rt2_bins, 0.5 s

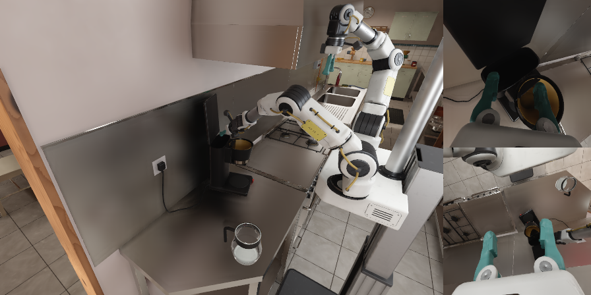R 258 -108 743, 0 0 -100, 0 100 0, 72. L 661 9 393, 68 -39 -62, -50 -87 0, 58. Camera 79 906 900, 50 -72 -49, -82 -57 1

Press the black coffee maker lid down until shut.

0 128 129 128 128 128 128 0 161 166 201 99 79 131 0
